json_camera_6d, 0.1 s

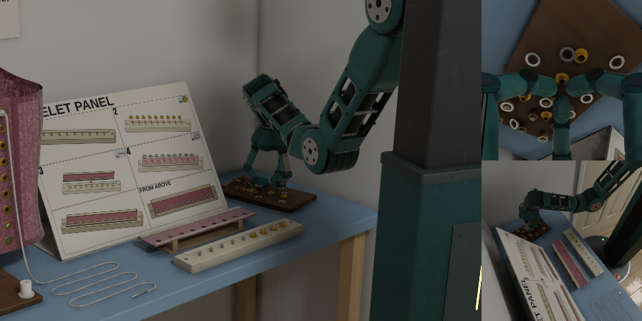R 71 57 1844, -2 95 30, -47 25 -84, 12, tips 0 -14 136, 12 7 137, -13 7 137. Base. Camera 1391, 3 -95 -30
{"arm": {"position": [0.071, 0.057, 1.844], "rotation": [0.880, 0.162, -0.446, -0.474, 0.253, -0.843], "gripper": 0.012, "thumb": [0.000, -0.014, 0.136], "index": [0.012, 0.007, 0.137], "middle": [-0.013, 0.007, 0.137]}, "base": [0.000, 0.000, 0.000]}

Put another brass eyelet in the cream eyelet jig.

{"arm": {"position": [0.071, 0.060, 1.845], "rotation": [0.881, 0.161, -0.445, -0.473, 0.254, -0.844], "gripper": 0.012, "thumb": [0.000, -0.014, 0.136], "index": [0.012, 0.007, 0.137], "middle": [-0.013, 0.007, 0.137]}, "base": [0.000, 0.000, 0.000]}
